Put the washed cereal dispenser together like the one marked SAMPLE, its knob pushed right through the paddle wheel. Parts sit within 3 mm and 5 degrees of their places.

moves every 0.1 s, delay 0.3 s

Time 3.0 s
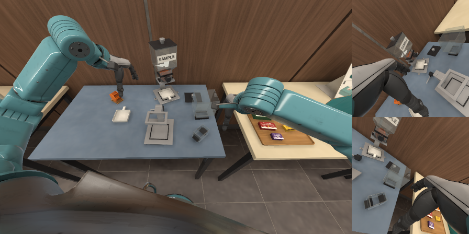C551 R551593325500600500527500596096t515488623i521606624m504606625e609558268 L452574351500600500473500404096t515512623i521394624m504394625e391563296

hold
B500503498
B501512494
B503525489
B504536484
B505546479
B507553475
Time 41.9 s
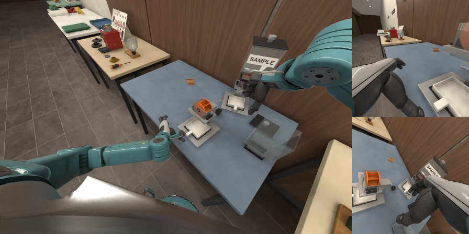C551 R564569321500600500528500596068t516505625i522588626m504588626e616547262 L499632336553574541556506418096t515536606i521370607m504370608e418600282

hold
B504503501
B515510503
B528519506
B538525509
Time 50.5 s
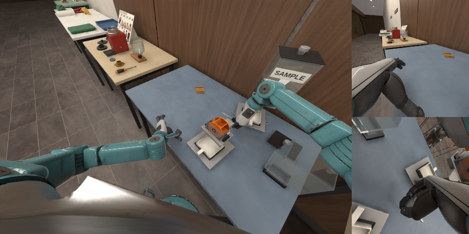C552 R585622341514588545433542439032t515524624i521570625m504571625e605562268 L493632338553575541556505418096t515536606i521370607m504370608e411597281

R499456473500517500500 L482500505
R486458474500520500500e517484484 L496500501
R474461476499522500500
R464465479499523500500
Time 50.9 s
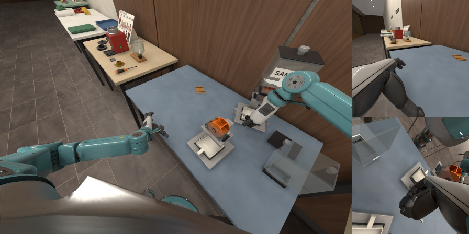C551 R590606331522588543424543451032t515524624i521570625m504571625e615558260 L479632342553574541556505417096t515536606i521370607m504370608e400590281

R459468481499524500500
R456471483500524501500
R454473485500523501500
R452476487500523500500
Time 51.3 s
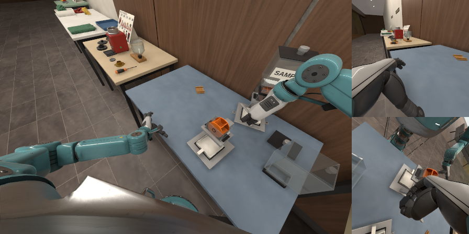C551 R578590320535587534413544477032t515524624i521570625m504571625e620552256 L479632342553574541556505417096t515536606i521370607m504370608e399589281

R451478487499523500500
R451479487499523501500
R451480487500523501500e469483529
R450483486500523500500e465481529
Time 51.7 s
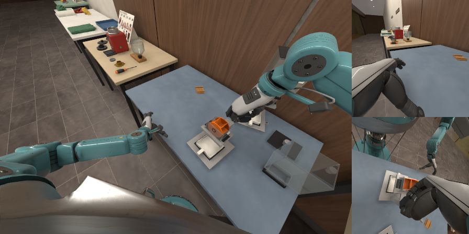C551 R559579314545587521411544508032t515524624i521570625m504571625e615548264 L479632342553574541556506418096t515536606i521370607m504370608e399589281

R449486486500524500500e461476527
R450492485499525501500e462472522
R450500484500525501500e460468518
R457514484500523501500e466471512
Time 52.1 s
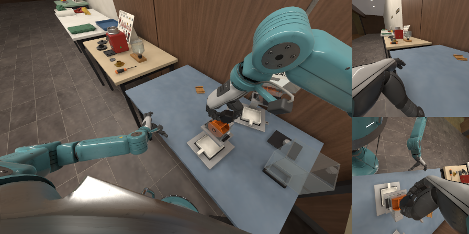C551 R538571307549587505418544537032t515524624i521570625m504571625e602541276 L479632342553575541556506418096t515536606i521370607m504370608e399589281

R468530485500520501500e472490509
R479543487500516501500e480513508
R488551489500511501500e488525506
R497546495500508501500
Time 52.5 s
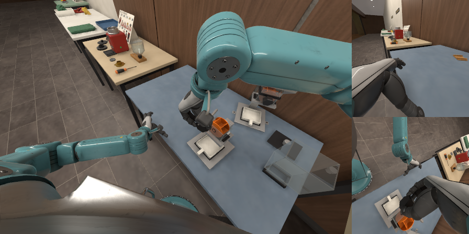C551 R518577299547587486437544564032t515524624i521570625m504571625e583529285 L479632342553574541556506418096t515536606i521370607m504370608e400589281

R507535501500505500500
R510522504500503500500
R506510503
hold
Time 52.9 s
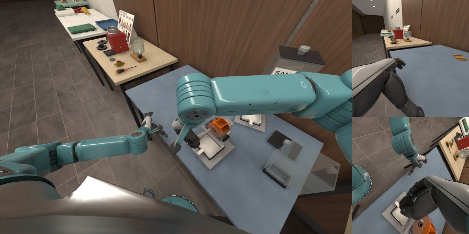C551 R515593296545587480446544572032t515524624i521570625m504571625e580536286 L479632342553574541556506418096t515536606i521370607m504370608e399589281

hold
hold
R503499502500501500500
R506499504501501499500
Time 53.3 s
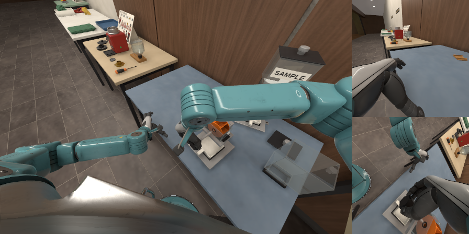C551 R517598297545587479447544572032t515524624i521570625m504571625e582540286 L479632342553574541556506418096t515536606i521370607m504370608e399589281

R507500505501501499500
R507500505
R508500506
R509500507
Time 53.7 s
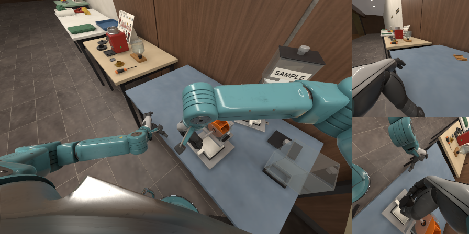C551 R519597298545587480448544573032t515524624i521570625m504571625e582539286 L479632342553574541556506418096t515536606i521370607m504370608e399589281

R510500507
R511500508500500499500
R512500509
R512500509
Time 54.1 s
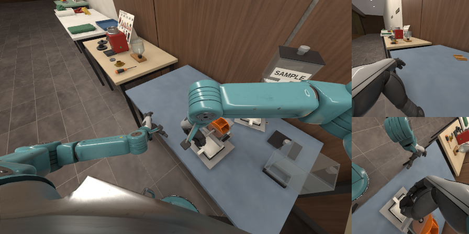C551 R523597301545587480448544574032t515524624i521570625m504571625e586539284 L479632342553574541556506418096t515536606i521370607m504370608e399589281

R511499508
R510499507
R508500506
R507500506
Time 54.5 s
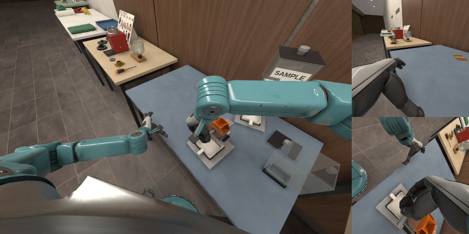C551 R527598305546587480449544573032t515524624i521570625m504571625e589539283 L479632342553574541556506418096t515536606i521370607m504370608e399589281

R507500505
R506500505
R504500503
hold
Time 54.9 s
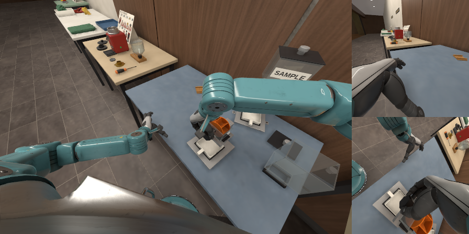C551 R531597307546587480449544573032t515524624i521570625m504571625e592539282 L479632342553574541556506418096t515536606i521370607m504370608e399589281

hold
hold
hold
R501500501
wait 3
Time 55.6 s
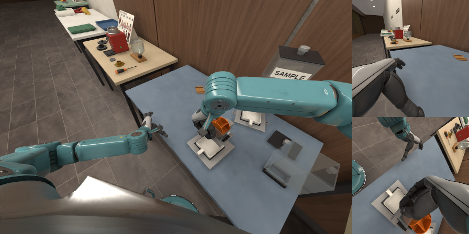C551 R532597308546587480449544573032t515524624i521570625m504571625e593539281 L479632342553574541556506418096t515536606i521370607m504370608e399589281

Rt502525492i499485495m501488497
Rt500511499i499501499m500499499
Rt501482502i500532496m500523498
Rt501450490i501551487m500547490
Rt503446486i500550483m500552484
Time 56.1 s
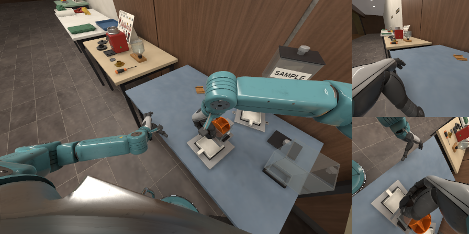C551 R532597308546587480449544573032t515524624i521570625m504571625e593539281 L479632342553574541556506418096t515536606i521370607m504370608e399589281

Rt498461484
Rt498481487i500513492
Rm500506496
Ri500502499
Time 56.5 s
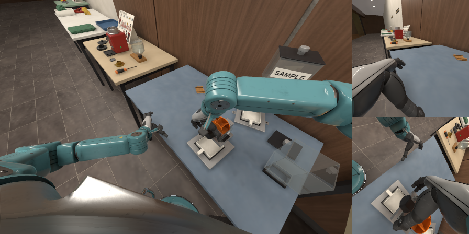C551 R532597308546587480449544574096t517483620i522617615m504614618e593539281 L479632342553574541556506418096t515536606i521370607m504370608e399589281

R494497497t500506505i500494505m500495505
R483491493t500507506i500489509m500490509
R483481488500496502500t500508506i500494505m500495504
R496471485501488504500t500503502i500494504m500495504
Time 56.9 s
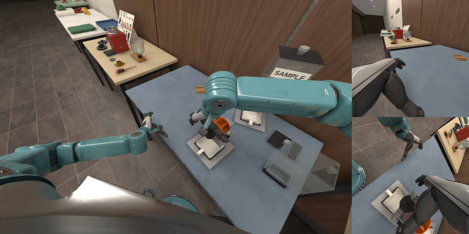C551 R532597308546587480449544574096t515464607i521630607m504630608e593539281 L479632342553574541556506418096t515536606i521370607m504370608e399589281

R514466483502481506500i500497502m500497502e529484484
R527465483502476507500e544485473
R537471483501474508500t500502501
R545480484500473509500t500501500
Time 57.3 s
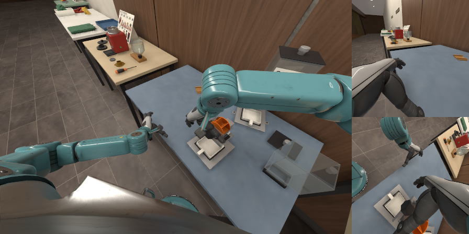C551 R528590304545588484442542570096t515472614i521621614m504622615e592536282 L479632342553574541556505418096t515536606i521370607m504370608e400589281

R551489485499473509500t500503502i500496502m500498501
R553494486498473508500t500501501i499500500m499500500
R554498487497474507500i500501500m500501500
R554501488497475507500i500502499m500501500
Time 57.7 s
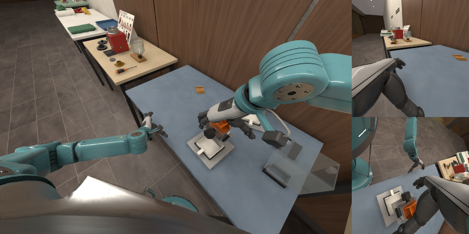C551 R541578298537593501416532544096t515474615i521619616m504619617e613533267 L479632342553574541556505417096t515536606i521370607m504370608e399589281

R554504489496476507500
R554506489495476507500
R554506489495476506500
R554507490495476505500e505501482
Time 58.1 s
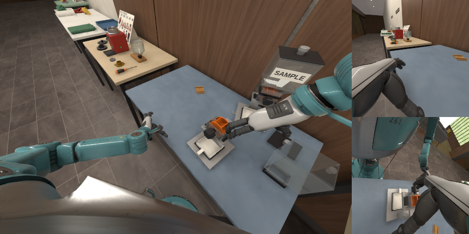C551 R563577293523597511403522508096t515475616i521619616m504620618e628539244 L479632342553574541556505417096t515536606i521370607m504370608e399589281

R554507490494476505500
R554507490494477504500
R553508490493477503500
R553509491493477503500
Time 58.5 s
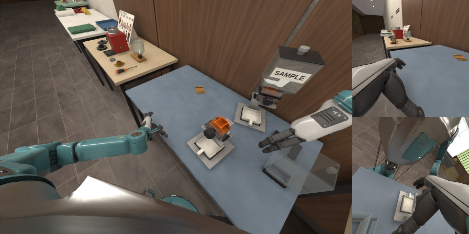C551 R588579287509599510406511469096t515475616i521619616m504620618e633541230 L479632342553574541556505418096t515536606i521370607m504370608e399589281

R545515493494481502500
R532523496496488500500
R519522498497494499500
R508513499
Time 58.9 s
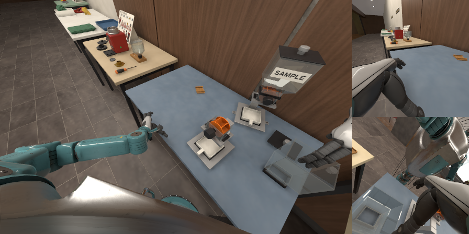C551 R607582284501600504419503442096t515475616i521619616m504620618e632542231 L479632342553574541556506418096t515536606i521370607m504370608e399589281

hold
hold
hold
R501509500t500502501i500499501m500498501
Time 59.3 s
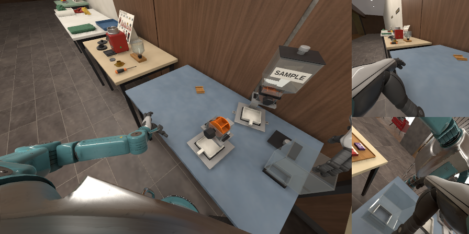C551 R616589282500600500426499433096t515475616i521619616m504620618e632545233 L479632342553574541556506418096t515536606i521370607m504370608e399589281

R502519500t500506503i500496502m500497501e500502498
R502524500501500500500t500502501i500499501m500498501
R501524500t500506503i500496502m500497501
R500522499t500499499i501500500m500499500
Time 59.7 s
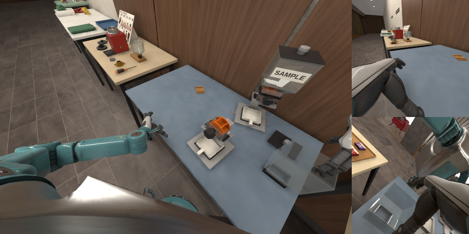C551 R616590282500600500426500433096t515475616i521619616m504619618e632545233 L479632342553574541556506418096t515536606i521370607m504370608e399589281

R500518500t500498499i500501500m500501500
R500510500i500502499
Rm500501500
R500500500
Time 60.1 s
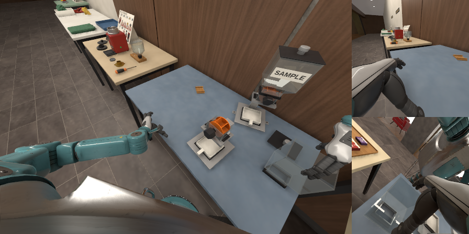C551 R616600282500600500426500433096t515480618i521615618m504616619e631548233 L479632342553574541556506418096t515536606i521370607m504370608e399589281

hold
hold
Rt489501500i500490505m500486505
Rt491511505i500481506m500483504
Rt494514506i500481506m500483504
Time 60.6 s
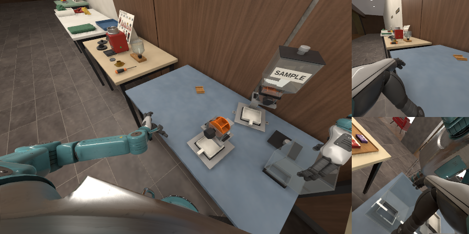C551 R617603282500600501426500433096t515477617i521617617m504617619e631549233 L479632342553574541556506418096t515536606i521370607m504370608e399589281

Rt500516505i500492504m500483502
Rt501525506i500488503m500482501
Rt501524506i500480502m500481500
Rt500522505i500478502
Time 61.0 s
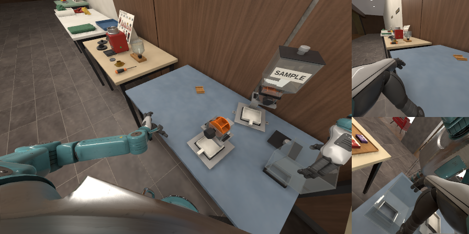C551 R617603282500600501426501433096t506479618i521604622m504604623e631548233 L479632342553574541556506418096t515536606i521370607m504370608e399589281

Rt499521505
Ri499481503
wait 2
R500495500
R500488500
R500478500
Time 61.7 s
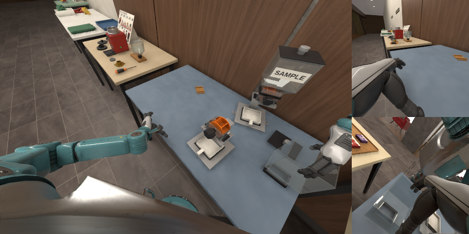C551 R617603282500600501425501433096t506481619i522603622m504603624e631548233 L479632342553574541556506418096t515536606i521370607m504370608e399589281

R500471500
R500479500
R500492500
hold
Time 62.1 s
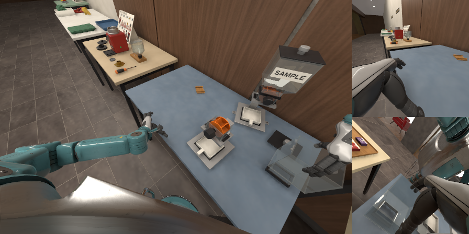C551 R617597282500600501426501433096t507481619i522604622m504603624e632547232 L479632342553574541556506418096t515536606i521370607m504370608e399589281

hold
R485484504
R471468508e498489511
R464461510e497482514
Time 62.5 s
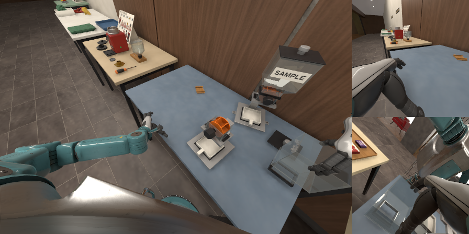C551 R617593282500600501426501433096t507481619i522604622m504604623e632546232 L479632342553574541556506418096t515536606i521370607m504370608e399589281

R465462510e496482516
R466463510
R466462510
R465462510
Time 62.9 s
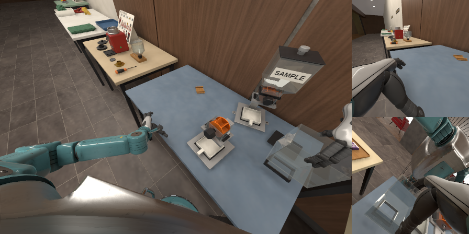C551 R605581286501600501426501433096t507481620i522604622m504604623e631542236 L479632342553574541556506418096t515536606i521370607m504370608e399589281

R464463510
R464464511
R464464512500501500500e484481526
R464465514e482479525
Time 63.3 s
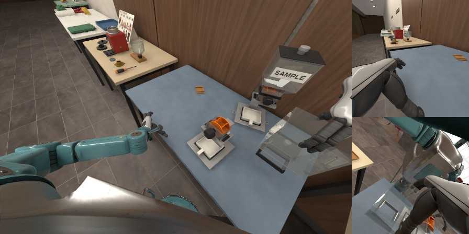C551 R591565290501600500426501433096t507481620i522604622m504604623e628536244 L479632342553574541556506418096t515536606i521370607m504370608e399589281

R463467515e478480528
R462471518500501500500e475481528
R461474521e471482529
R460479524501502500500e469482528
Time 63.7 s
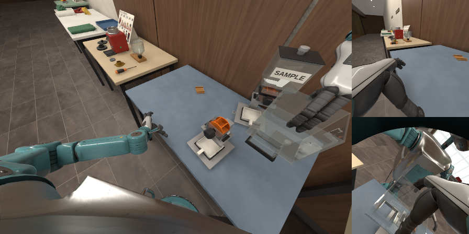C551 R573549296501600500425501434096t507481620i522604622m504604623e619527258 L479632342553574541556506418096t515536606i521370607m504370608e399589281

R459484526501503500500
R459489529501504500500
R461495529501504499500
R473510521502503499500
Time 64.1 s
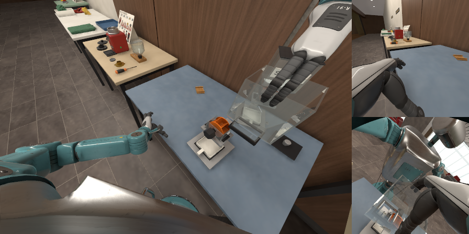C551 R559540305501600501424501435096t507481620i522604622m504604623e609521268 L479632342553574541556506418096t515536606i521370607m504370608e399589281

R486522512502503500500e496508504
R497519504501502500500
hold
R500500500
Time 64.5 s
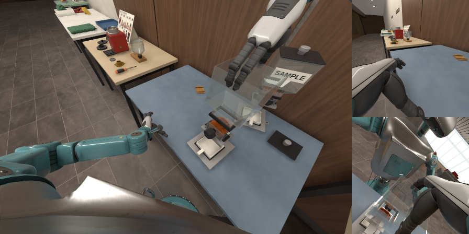C551 R545541315503600501421503439096t507481620i522604622m504604623e596518277 L479632342553574541556505418096t515536606i521370607m504370608e400589281

hold
hold
R501503500501501500500
R500508500501501499500
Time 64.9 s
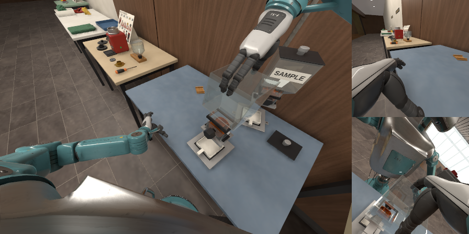C551 R544545315503600502420503440096t507481620i522604622m504604623e596520277 L479632342553574541556505418096t515536606i521370607m504370608e399589281

R500511500
R500511500
R500510500
R500509500
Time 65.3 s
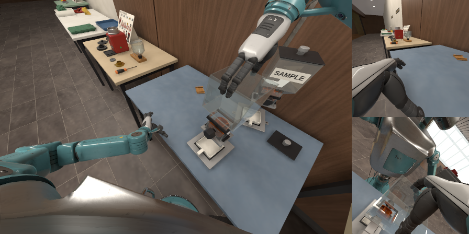C551 R544548316504600503419505441096t507481620i522604622m504604623e597521277 L479632342553574541556506418096t515536606i521370607m504370608e399589281

R499508500
R499508500
hold
hold
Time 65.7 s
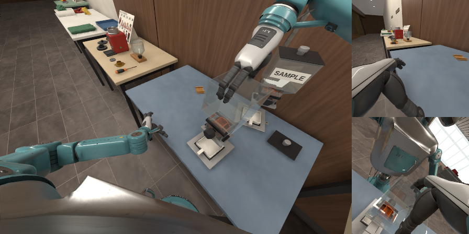C551 R544552316504600503419505441096t507481620i522604622m504604623e598524277 L479632342553574541556506418096t515536606i521370607m504370608e399589281

R501502500t499513504i499487503m500486501
Rt500505502i500495502m500495501
Rt500499500i500501500m500501500
Rt500500499i500501500
Rt500501500i500502500m500502500
R500501500t500501500i500502500m500502500
Rt502498499i500504500m500507499
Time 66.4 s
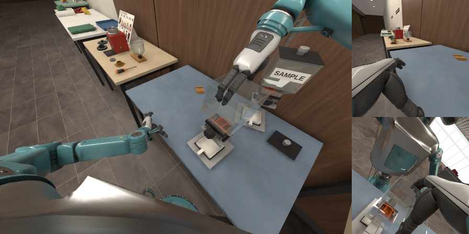C551 R544554316503600503419504441096t507478618i522605622m504605623e598525277 L479632342553574541556506418096t515536606i521370607m504370608e399589281

Rt504491495i500510495m500510495
Rt512488491i499513492m500511493
Rt510488491i499519485m500511492
Rt507494494i499518482m500512491
